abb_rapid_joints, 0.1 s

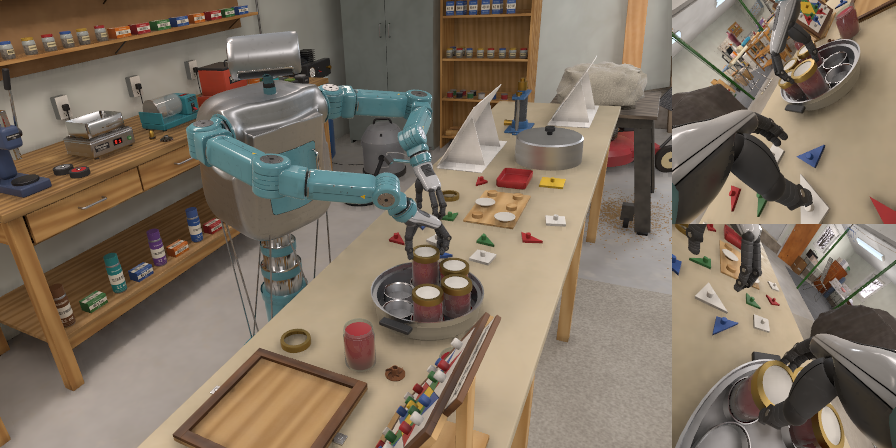R joints 91 8 -95 49 104 -46 -25, 632 6 126, 0 0 -100, 50 86 0, 65, tips 15 6 124, 24 87 125, 6 86 126. L joints 82 58 -86 119 51 -60 51, 498 201 133, 0 0 -100, -94 33 0, 78, tips 15 0 124, 24 -93 126, 7 -93 126. Torso joints 302. Base. Camera 1367 -979 818, -66 61 -44, 70 70 -8
T_ROB_R: MoveAbsJ [91.0,7.9,-95.3,49.2,104.0,-46.3,-25.2], vmax, fine, tool0;
T_ROB_R: g_MoveTo 65.3;
T_ROB_R: Set_thumb [14.8,6.0,124.4];
T_ROB_R: Set_index [23.5,86.6,125.1];
T_ROB_R: Set_middle [6.0,86.1,125.6];
T_ROB_L: MoveAbsJ [81.7,57.6,-85.8,118.8,50.6,-59.9,50.5], vmax, fine, tool0;
T_ROB_L: g_MoveTo 78.2;
T_ROB_L: Set_thumb [15.0,-0.1,124.4];
T_ROB_L: Set_index [24.0,-93.4,125.5];
T_ROB_L: Set_middle [6.7,-93.4,125.6];
Set_torso [302.1];
Set_base [0.0,0.0,0.0];

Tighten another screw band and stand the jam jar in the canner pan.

T_ROB_R: MoveAbsJ [90.3,7.5,-94.8,48.1,104.4,-46.6,-26.1], vmax, fine, tool0;
T_ROB_R: g_MoveTo 50.8;
T_ROB_R: Set_thumb [17.2,41.1,118.4];
T_ROB_R: Set_index [20.8,67.4,123.2];
T_ROB_R: Set_middle [6.3,69.4,122.5];
T_ROB_L: g_MoveTo 77.9;
T_ROB_L: Set_thumb [15.0,-0.4,124.4];
T_ROB_L: Set_index [24.0,-94.0,125.5];
T_ROB_L: Set_middle [6.7,-94.1,125.7];
